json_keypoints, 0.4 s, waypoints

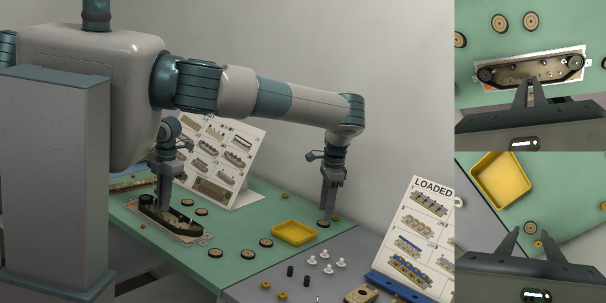R 664 -513 851, 0 0 -100, 93 36 0, 60. L 442 -22 859, 0 1 -100, -49 -87 -1, 13. Base. Camera -1062 -639 1658, 90 25 -35, 30 -95 8
{"right": {"points": [664.0, -513.4, 971.3, 626.5, -527.4, 851.3, 701.1, -498.7, 851.2]}, "left": {"points": [442.2, -22.8, 978.9, 434.5, -36.3, 858.7, 450.5, -7.6, 859.0]}, "base": [0.0, 0.0, 0.000]}

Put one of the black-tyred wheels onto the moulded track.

{"right": {"points": [664.4, -513.1, 937.9, 626.9, -527.2, 817.9, 701.5, -498.5, 817.8]}, "left": {"points": [441.8, -22.6, 966.7, 437.2, -30.6, 846.6, 447.0, -12.9, 846.8]}, "base": [0.1, 0.1, 0.000]}
